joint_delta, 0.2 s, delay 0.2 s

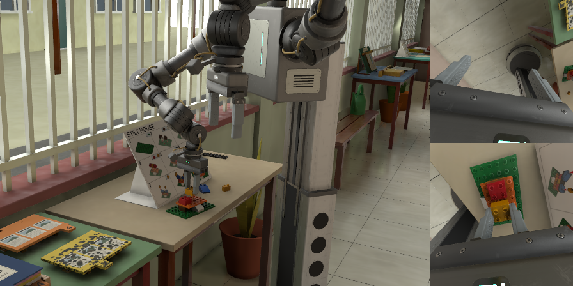R joints 56 22 -116 118 -70 -46 -22, 252 -166 78, 0 0 -100, 45 -89 0, 30. L joints -29 128 20 115 -63 24 138, 427 469 466, 0 0 -100, 0 -100 0, 110. Torso joints 927. Base. Camera 894 1481 725, -39 -88 -26, -92 39 4

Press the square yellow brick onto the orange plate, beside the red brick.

R477506501459542493432470 L500500500499500500499500 B500500500
